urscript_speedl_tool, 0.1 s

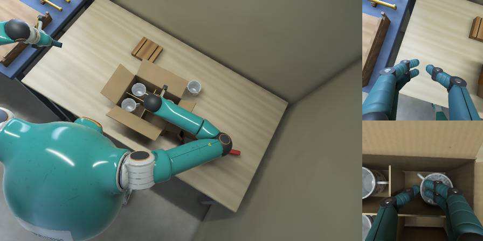R 34 1153 447, 18 92 35, 93 -3 -38, 7, tips 0 -14 146, 12 10 146, -12 11 146. L -434 1008 645, 12 91 40, 96 -1 -27, 13, tips 0 15 145, 12 -15 147, -12 -14 147. Base. Camera 1991, 10 95 30, 99 -11 0

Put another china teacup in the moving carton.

speedl(in_tool([0.110, 0.003, -0.162, 0.01, -0.03, 0.05]), a=5) # right
rq_move(236) # right
set_thumb([0.000, 0.000, 0.000]) # right
set_index([0.000, 0.012, 0.000]) # right
set_middle([0.000, 0.017, 0.000]) # right
speedl(in_tool([0.000, 0.000, 0.000, 0.00, 0.00, 0.00]), a=5) # left
rq_move(230) # left
set_thumb([0.000, 0.000, 0.000]) # left
set_index([0.000, 0.000, 0.000]) # left
set_middle([0.000, 0.000, 0.000]) # left
set_base([0.000, 0.000, 0.00])
